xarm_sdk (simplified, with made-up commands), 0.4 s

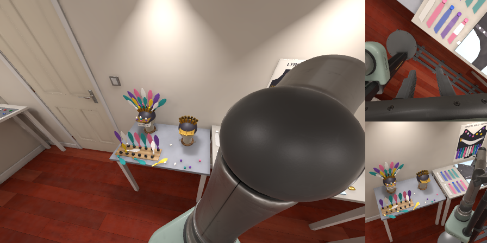R 117 -353 537, 1 1 -100, 8 -100 -1, 36. Base. Head -27 40. Camera 8 111 876, 68 -35 -64, -45 -89 0
arm.set_servo_cartesian([117.5, -352.9, 536.6, -179.2, -0.9, 4.7])
arm.set_gripper_position(280)
base.move(0.0, 0.0, 0.0)
head.move(-27.0, 40.0)

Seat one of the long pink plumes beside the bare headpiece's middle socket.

arm.set_servo_cartesian([203.4, -289.1, 506.8, -178.1, -2.1, 10.3])
base.move(-0.1, -0.1, 0.0)
